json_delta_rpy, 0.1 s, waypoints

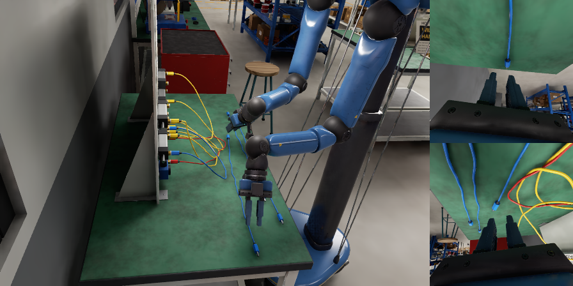R 415 -99 76, 23 -60 -77, 93 36 0, 22. L 460 458 79, 11 63 -77, -99 17 0, 22. Base. Camera 729 1107 783, -17 -83 -54, -99 15 7

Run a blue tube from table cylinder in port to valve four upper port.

{"right": {"position": {"x": -3.7, "y": -8.4, "z": -14.0}, "rotation": {"roll": 0.1, "pitch": 0.1, "yaw": -4.2}}, "left": {"position": {"x": -3.0, "y": 15.9, "z": -14.0}, "rotation": {"roll": 0.2, "pitch": 0.4, "yaw": 5.2}}, "base": {"forward": 0.8, "left": 0.1, "turn_left": 0.0}}
